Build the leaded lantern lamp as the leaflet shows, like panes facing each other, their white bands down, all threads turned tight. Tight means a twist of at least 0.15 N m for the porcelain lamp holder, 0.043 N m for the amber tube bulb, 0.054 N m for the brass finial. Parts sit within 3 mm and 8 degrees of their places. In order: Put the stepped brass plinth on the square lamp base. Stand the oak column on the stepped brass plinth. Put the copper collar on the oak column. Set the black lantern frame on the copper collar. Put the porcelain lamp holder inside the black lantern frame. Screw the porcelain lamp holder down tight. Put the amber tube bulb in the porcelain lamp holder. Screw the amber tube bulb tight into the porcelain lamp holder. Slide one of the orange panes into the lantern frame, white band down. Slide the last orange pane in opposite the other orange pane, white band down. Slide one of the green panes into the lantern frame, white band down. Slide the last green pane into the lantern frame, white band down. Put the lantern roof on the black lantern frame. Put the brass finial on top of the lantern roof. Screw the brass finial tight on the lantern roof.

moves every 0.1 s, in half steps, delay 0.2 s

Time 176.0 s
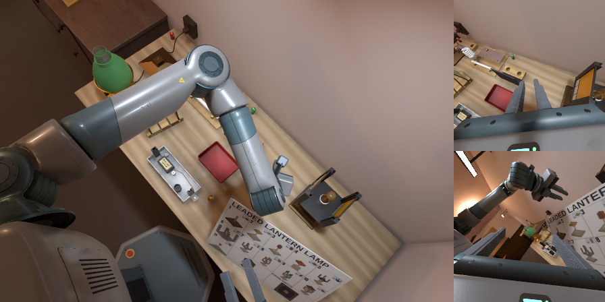C569 R512709248466495594547586521128e463726140 L539724330517577562597499474025e487640356

L385526593500470500500e415512565
L385526593500470500500e412508561
L384528591502470501500
L384526591502470501500
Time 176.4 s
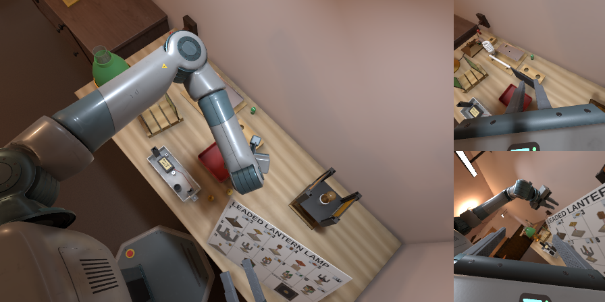C569 R512709248466495594547586521128e463727140 L520729346506577564600500491025e473643368

L384526591500470500500
L386524592500470500500e397500549
L384526591500470500500e398498542
L387526590500470500500e400496536
